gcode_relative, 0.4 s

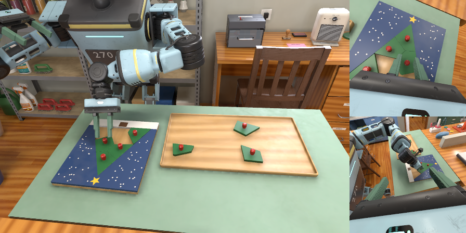R 412 -129 342, 15 85 -51, 99 -10 13, 110. L 569 101 63, 62 8 -78, 12 -99 0, 32. Base. Camera 1134 441 593, -78 -13 -61, -13 99 -4

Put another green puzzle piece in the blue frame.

T2 G91 G1 X0.5 Y66.6 Z33.5 A0.3 B-0.1 C12.6 S31.8
